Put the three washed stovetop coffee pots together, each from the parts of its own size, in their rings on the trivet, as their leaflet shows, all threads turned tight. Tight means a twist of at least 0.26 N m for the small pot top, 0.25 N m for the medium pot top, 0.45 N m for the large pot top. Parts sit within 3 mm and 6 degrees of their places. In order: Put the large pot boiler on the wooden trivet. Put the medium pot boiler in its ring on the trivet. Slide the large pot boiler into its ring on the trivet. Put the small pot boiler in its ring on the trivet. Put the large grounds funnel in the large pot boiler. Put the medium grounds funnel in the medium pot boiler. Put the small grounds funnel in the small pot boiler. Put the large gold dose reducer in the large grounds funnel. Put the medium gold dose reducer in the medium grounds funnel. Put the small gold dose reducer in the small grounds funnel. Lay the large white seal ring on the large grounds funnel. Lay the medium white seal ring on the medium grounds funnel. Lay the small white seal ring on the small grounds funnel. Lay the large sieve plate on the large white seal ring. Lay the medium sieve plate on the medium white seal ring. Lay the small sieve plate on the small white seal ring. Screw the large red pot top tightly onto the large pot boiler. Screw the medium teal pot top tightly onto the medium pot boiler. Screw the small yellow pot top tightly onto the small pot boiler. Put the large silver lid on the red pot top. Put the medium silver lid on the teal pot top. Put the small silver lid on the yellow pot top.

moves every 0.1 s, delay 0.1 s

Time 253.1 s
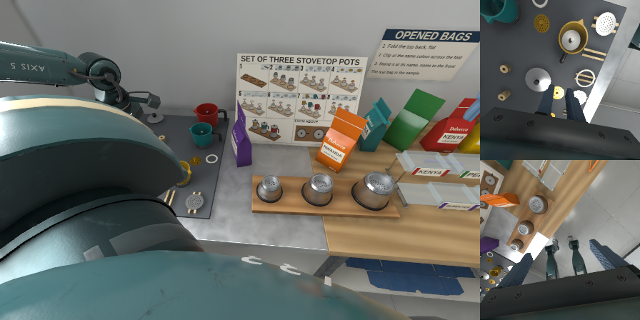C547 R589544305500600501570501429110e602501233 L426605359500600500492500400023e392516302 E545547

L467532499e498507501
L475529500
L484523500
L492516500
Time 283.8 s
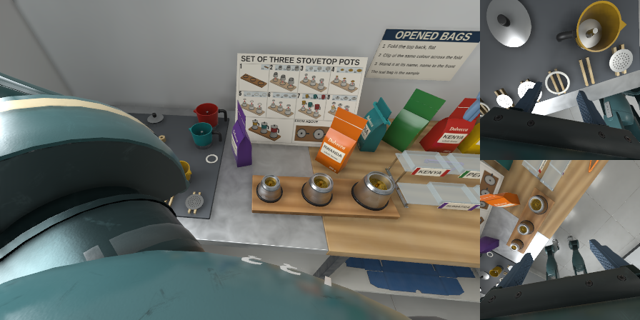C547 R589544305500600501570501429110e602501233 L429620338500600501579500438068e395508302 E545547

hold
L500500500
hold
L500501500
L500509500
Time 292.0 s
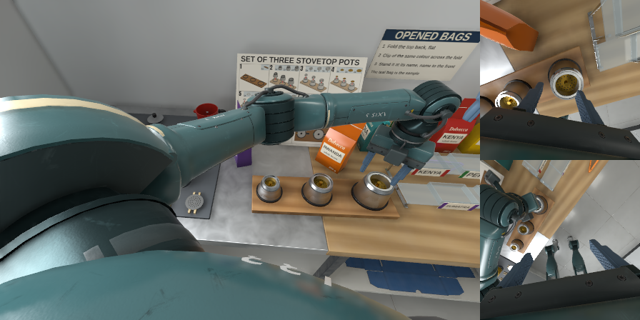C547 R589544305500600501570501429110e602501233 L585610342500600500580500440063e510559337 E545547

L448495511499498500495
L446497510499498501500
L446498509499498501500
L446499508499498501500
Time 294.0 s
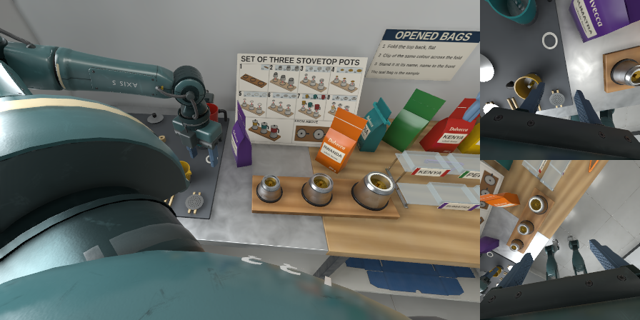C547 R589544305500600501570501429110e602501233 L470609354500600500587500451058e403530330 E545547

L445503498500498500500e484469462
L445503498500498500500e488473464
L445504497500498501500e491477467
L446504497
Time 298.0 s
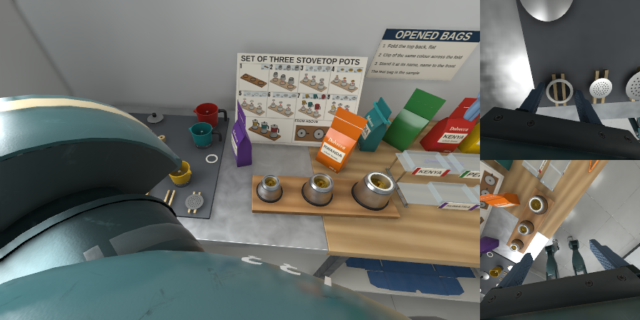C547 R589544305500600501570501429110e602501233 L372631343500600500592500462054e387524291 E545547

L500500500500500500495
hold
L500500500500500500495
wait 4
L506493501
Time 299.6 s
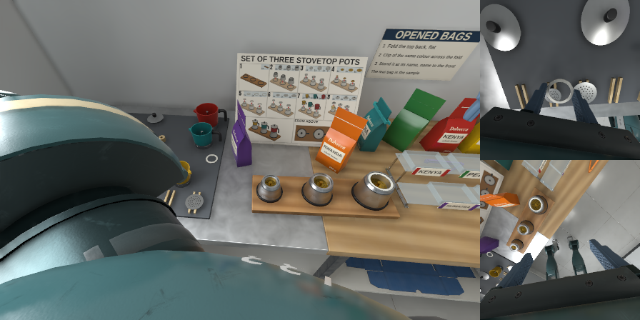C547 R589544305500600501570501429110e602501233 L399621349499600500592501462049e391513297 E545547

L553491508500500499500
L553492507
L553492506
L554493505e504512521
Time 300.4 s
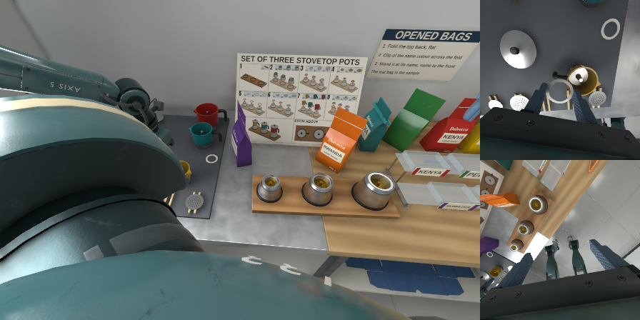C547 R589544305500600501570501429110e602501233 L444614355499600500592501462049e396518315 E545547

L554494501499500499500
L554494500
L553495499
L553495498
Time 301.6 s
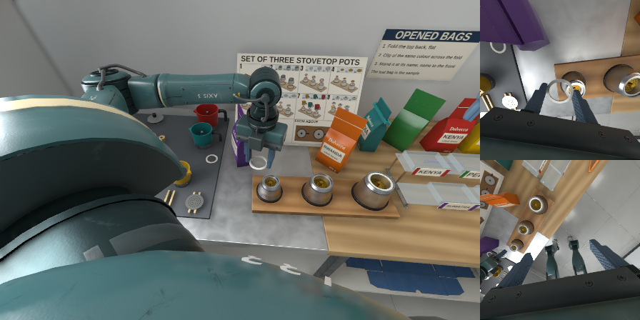C547 R589544305500600501570501429110e602501233 L513608351499600500592500462049e439557352 E545547

L553499490
L553500489
L551502488
L545504489
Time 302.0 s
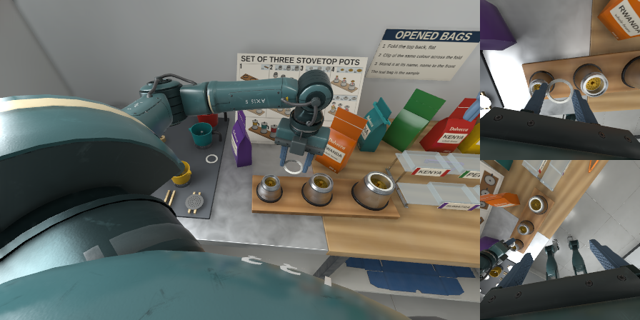C547 R589544305500600501570501429110e602501233 L536608347499600500592501462049e462563354 E545547

L538505490
L525508493
L514509497
L505507499
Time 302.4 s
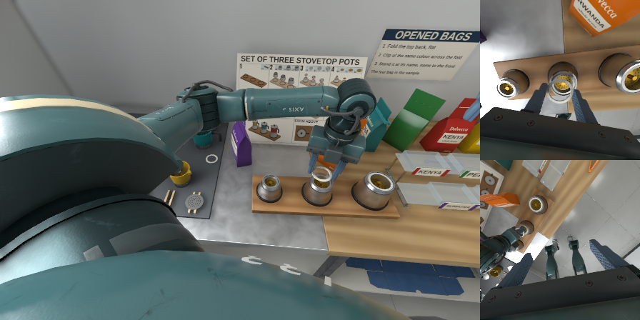C547 R589544305500600501570501429110e602501233 L553611343499600500592501462049e479565351 E545547

hold
hold
hold
L500505500
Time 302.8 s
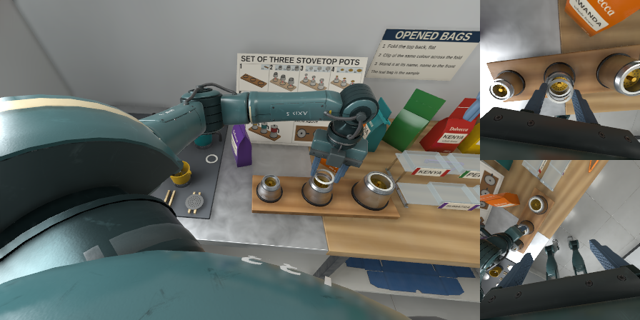C547 R589544305500600501570501429110e602501233 L553612343500600500592500462049e480565351 E545547

L500509499
L500510499
L500507500
hold
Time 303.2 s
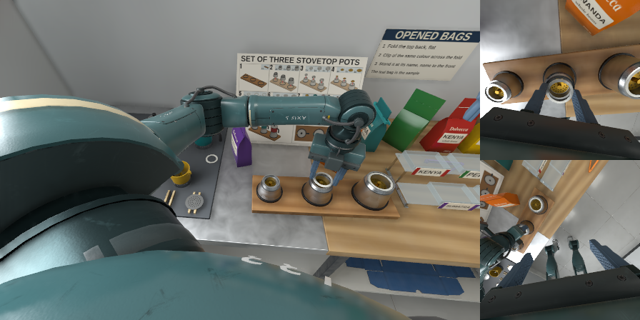C547 R589544305500600501570501429110e602501233 L553616343500600500592500462049e479567350 E545547

L500501500500500500510
L500500500500500500504
hold
hold
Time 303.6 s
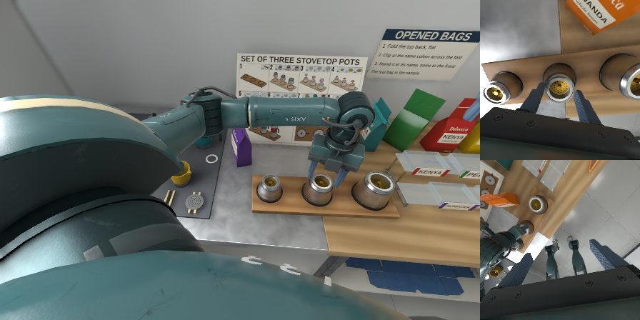C547 R589544305500600501570501429110e602501233 L553616343500600500592500462053e479567350 E545547

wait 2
L499500501
L498500501
hold
L499500500
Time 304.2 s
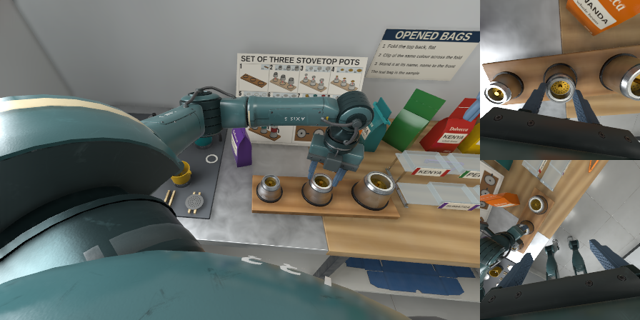C547 R589544305500600501570501429110e602501233 L553616343500600500592500462053e479567350 E545547

hold
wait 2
L498491499500499500500
L494482498500497500500
L480478495500492500500
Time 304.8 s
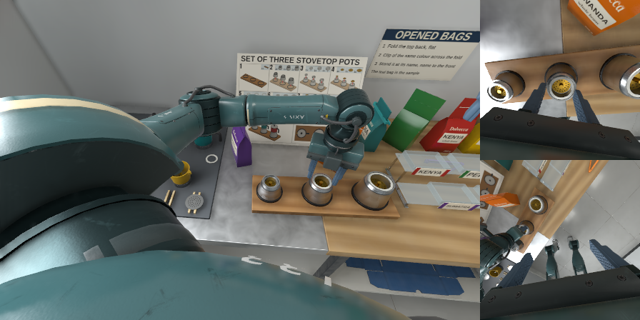C547 R589544305500600501570501429110e602501233 L552612343500600500593500463053e478566351 E545547

L464480491499486500495
L453485490499481500500
L449491491499478500500
L447495495499476501500
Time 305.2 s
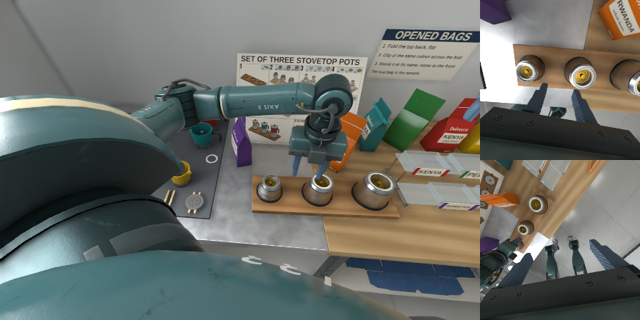C547 R589544305500600501570501429110e602501233 L534605339501600500599499488048e461564353 E545547

L446498500499475501500
L446500505499475500500
L447502510499474500500
L449505517499473501500
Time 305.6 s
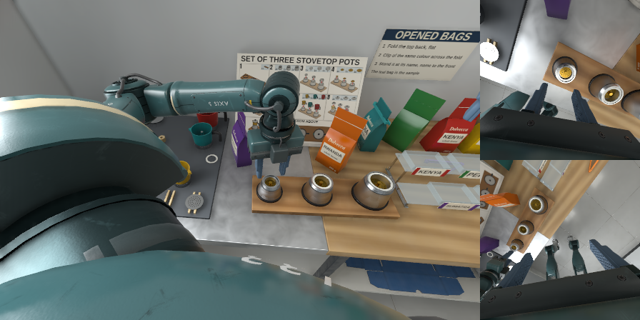C547 R589544305500600501570501429110e602501233 L514605340501600500598499521048e443561352 E545547

L452507523500473501500
L455508528500474500500
L458509532500475500500
L462511537500475500500
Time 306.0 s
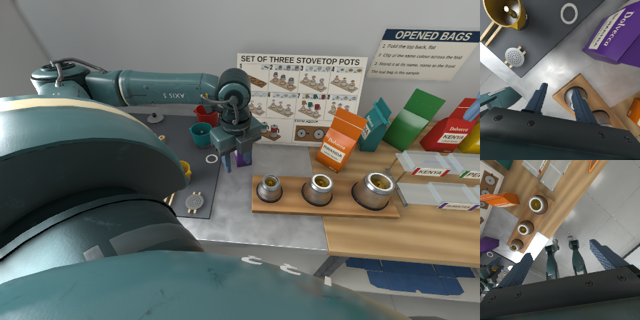C547 R589544305500600501570501429110e602501233 L494608350500600500582500557048e421551345 E545547

L466513540500476500500
L470516542500478500500
L473518542500480500500
L479520537500483500500
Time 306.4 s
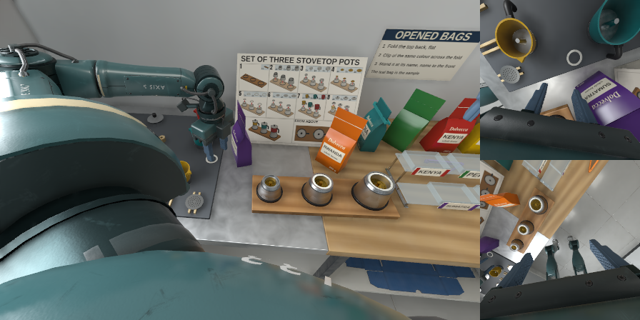C547 R589544305500600501570501429110e602501233 L480614367500600500558500581048e412543339 E545547

L485520530500487500500
L491518519500492501500
L496515510500496501500
L499509503
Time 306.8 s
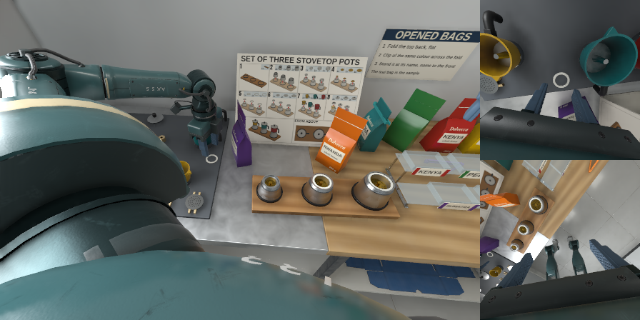C547 R589544305500600501570501429110e602501232 L474622378500600499543501590048e413544340 E545547

hold
L500500500501500500500
hold
hold
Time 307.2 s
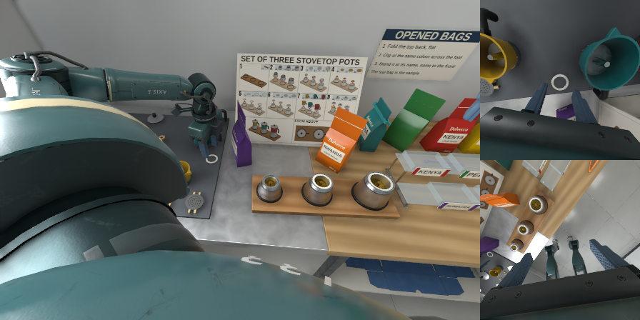C547 R589544305500600501570501429110e602501233 L474623379500600500543500590048e414545340 E545547

L500510500
L500519500
L500522499
L500520500
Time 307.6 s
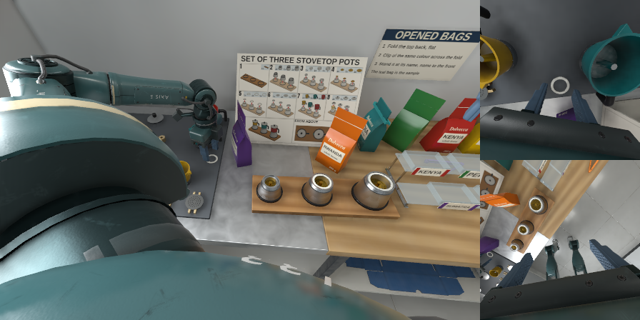C547 R589544305500600501570501429110e602501233 L474629378500600500543500590048e414547341 E545547

L499516500
L500511500
L500505500
L500505500500500499495
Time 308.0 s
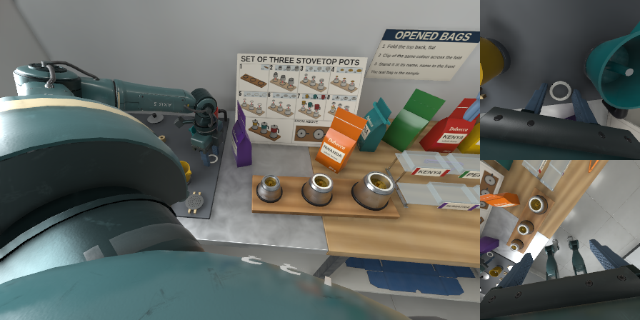C547 R589544305500600501570501429110e602501233 L474633379499600500543500590048e416550341 E545547

hold
hold
L501505502501500500495
hold
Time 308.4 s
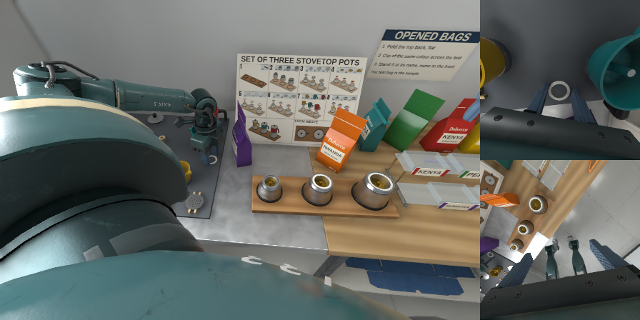C547 R589544305500600501570501429110e602501233 L473634378499600499543501590040e416550342 E545547

L501505503501500499495
hold
hold
hold
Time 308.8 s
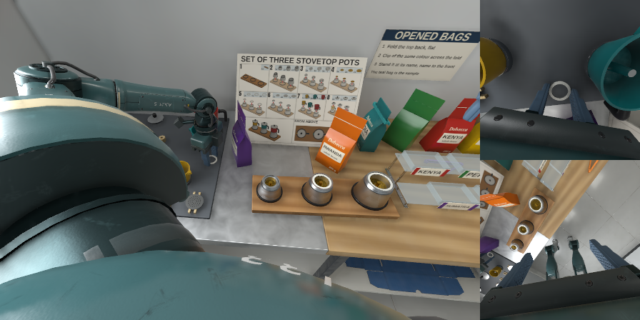C547 R589544305500600501570501429110e602501233 L473633378499600499543501590040e416550342 E545547

L501505502501500499505
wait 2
L501496502
L501485500501501499500
L502470492501505499500
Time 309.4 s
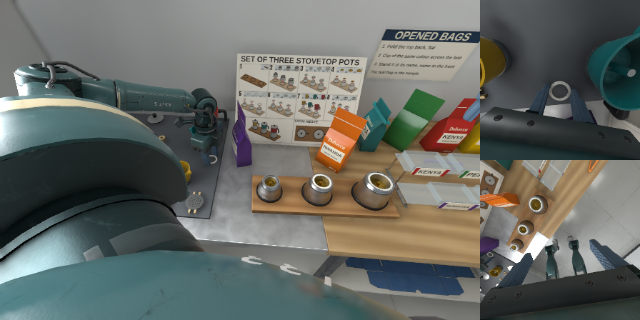C547 R589544305500600501570501429110e602501233 L474633378499600499543501590040e416549341 E545547

L505460482500510500500
L509461472500517500500
L513469465500523500500
L517476463500525500500
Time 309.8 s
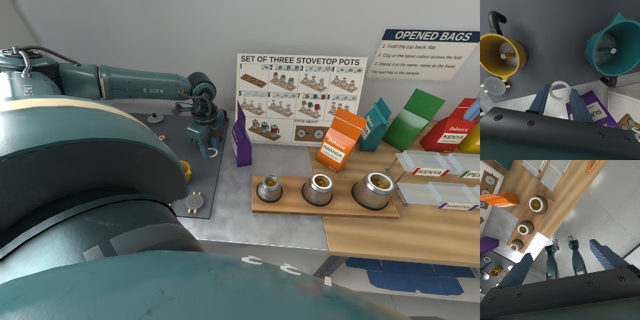C547 R589544305500600501570501429110e602501233 L476619371500600500555500583040e412542339 E545547

L519481464500526501500
L522486468499526501500
L525489472499526500500
L529491476500526500500e517517513
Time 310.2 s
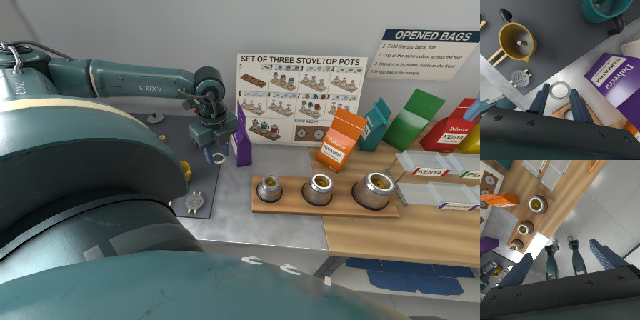C547 R589544305500600501570501429110e602501233 L485609355500600500585500552040e413544340 E545547

L531494479500526500500e523520515
L533496483500526500500e530523516
L536499486500526500500e534525516
L539501490500526500500e539523516
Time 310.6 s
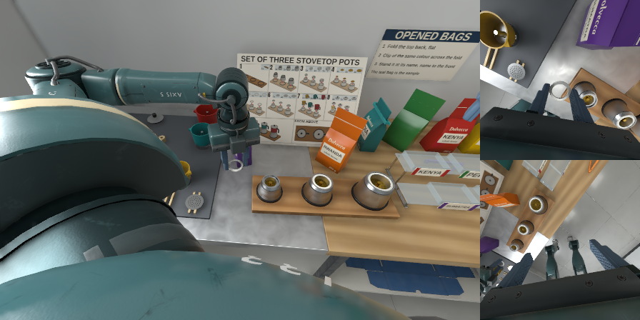C547 R589544305500600501570501429110e602501233 L499607347500600500599500516040e426553347 E545547

L540504493500525500500
L538507496501523500500
L532511499501519500500
L521513500500512499500
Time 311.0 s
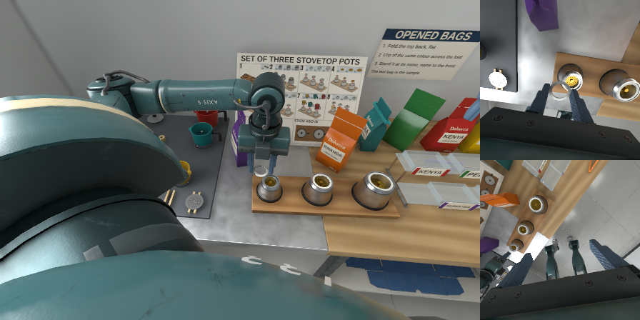C547 R589544305500600501570501429110e602501233 L513608344500600500599500483040e439560351 E545547

L511513501500506499500
L504509500
L501503500
hold
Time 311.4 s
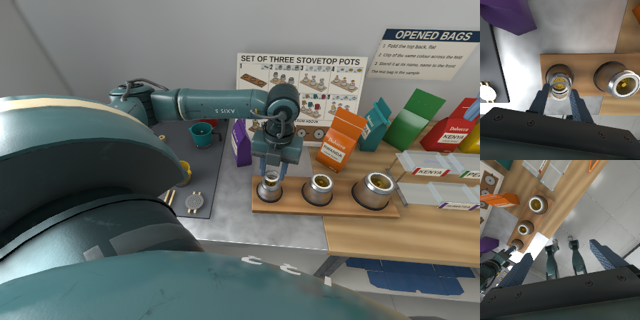C547 R589544305500600501570501429110e602501233 L519613344500600500596500471040e445563351 E545547

hold
hold
L500504500
L500509500
L500510500
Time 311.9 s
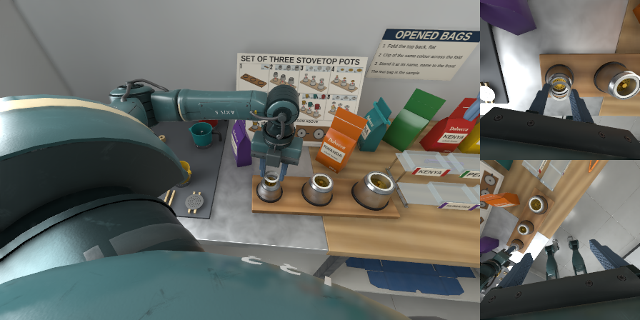C547 R589544305500600501570501429110e602501233 L519614344500600500596500472040e445563351 E545547

L500508500
L500506500
L500505500
hold
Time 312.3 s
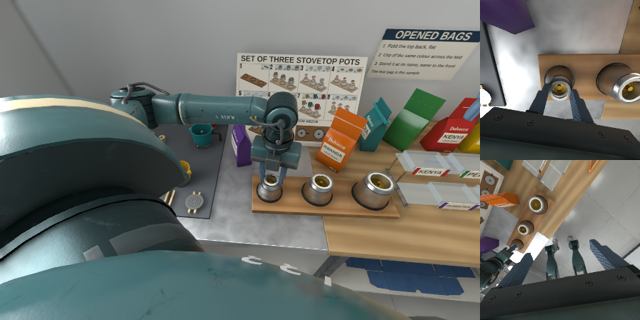C547 R589544305500600501570501429110e602501233 L519618344500600500596500472040e444565351 E545547

L500501500500500500510
L500500500500500500503
hold
L499500500
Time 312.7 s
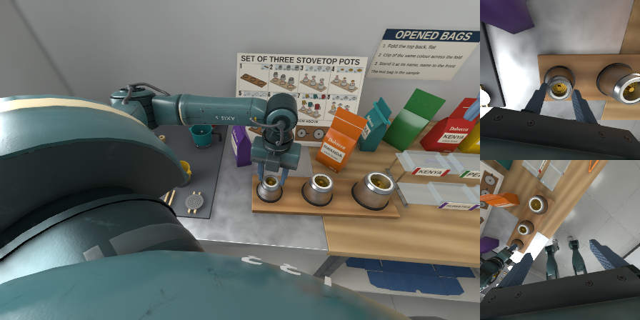C547 R589544305500600501570501429110e602501233 L519618344500600500596500472043e444565351 E545547

L498500501
hold
L499500500
L499500500
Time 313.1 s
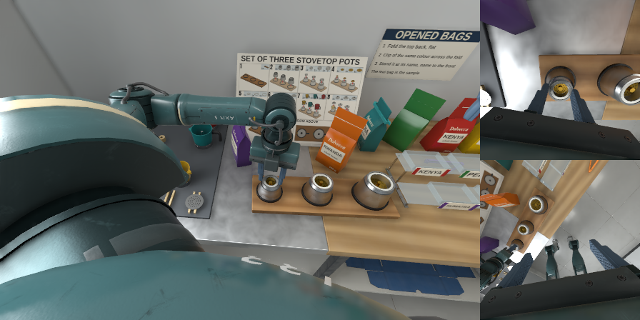C547 R589544305500600501570501429110e602501233 L519618345500600500596500472043e444565351 E545547

hold
hold
hold
L498491501
L494482502
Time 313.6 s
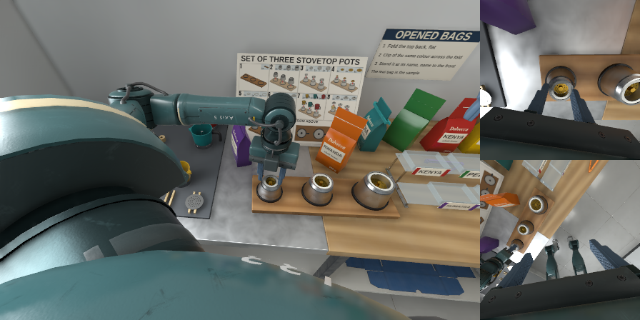C547 R589544305500600501570501429110e602501233 L518618345500600500596500472043e444565351 E545547

L480478507
L465480513500500500525
L454486515
L450491515
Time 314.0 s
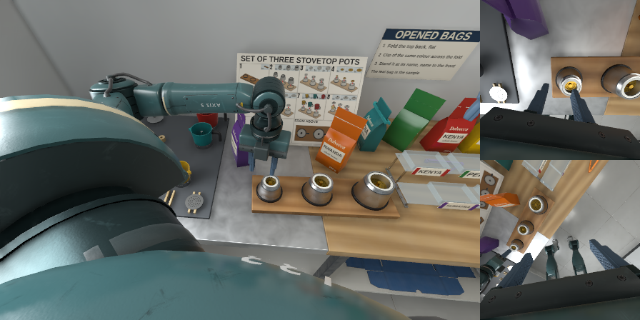C547 R589544305500600501570501429110e602501233 L510610348500600500596500472047e435559350 E545547

L448494513
L447497511
L446499509
L446501506500500501500
